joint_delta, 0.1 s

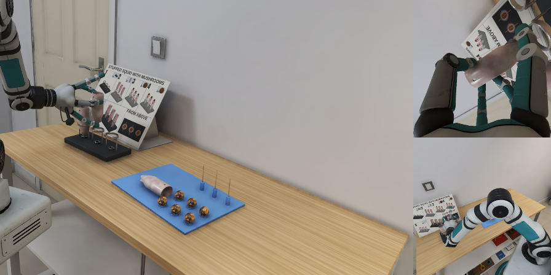R joints -32 33 108 -106 70 55, 703 142 1020, 84 -53 -10, 54 84 3, 44, tips 0 -31 147, 90 -29 145, 18 24 146, -17 23 145, -98 -32 141. Torso joints 595. Base. Camera -403 -588 1372, 91 24 -34, 30 -95 11

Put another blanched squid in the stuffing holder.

R498505501478503495485t500517493i501500500m501486496r498487496l499499499 B500500500
